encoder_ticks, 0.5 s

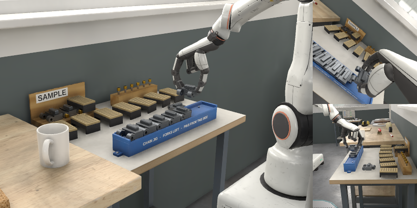R joints 30 -5 118 23 48 -71, 539 -158 147, 0 2 -100, 99 12 0, 54, tips 21 29 176, 33 104 178, 8 104 177, -14 60 80, -31 59 73. Torso joints 430. Base. Camera -289 966 538, 63 -71 -32, -75 -67 2
2390,1995,3394,2305,2594,1242,54,21,29,176,33,104,178,8,104,177,-14,60,80,-31,59,73,430,0,0,2048

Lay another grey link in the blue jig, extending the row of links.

2384,1994,3468,2345,2465,1310,40,23,53,171,32,92,176,9,95,174,-15,60,80,-30,59,73,430,0,0,2048
